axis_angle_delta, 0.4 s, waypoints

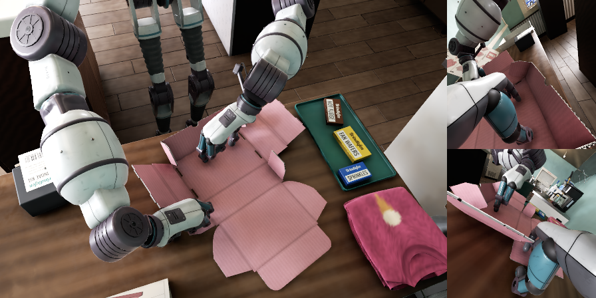R 802 -244 4, 0 14 -99, -8 99 14, 25, tips 24 27 133, 25 90 135, 8 55 93. L 628 -86 23, 1 0 -100, -22 98 0, 48, tips 22 -11 153, 22 -104 154, 9 -54 93. Base. Camera 1097 -327 835, -48 26 -84, 42 91 4

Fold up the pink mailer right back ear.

right position: -0.1 0.3 -0.6; rotation: -0.68 0.72 -0.16 0.4; thumb: 0.0 0.0 0.0; index: 0.0 0.0 0.0; middle: 0.0 -0.1 0.0
left position: -0.4 0.2 -1.6; rotation: -0.21 0.96 -0.17 0.5; gripper: 4.6; thumb: -0.1 -0.1 0.0; index: 0.0 -0.1 0.0; middle: 0.0 0.0 0.0
base: -0.1 0.0 0.0
